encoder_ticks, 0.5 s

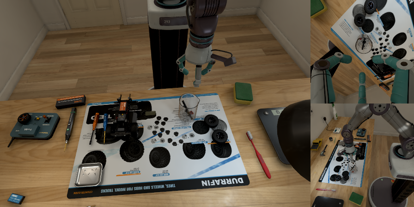R joints -5 39 103 37 72, 434 37 208, 0 0 -100, 39 -92 0, 46, tips 0 -30 111, 26 15 111, -26 15 111. Torso joints 686. Camera 840 -84 610, -62 -2 -79, 5 100 -6
1986,2494,3225,2472,2870,46,0,-30,111,26,15,111,-26,15,111,686

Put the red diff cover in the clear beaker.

done
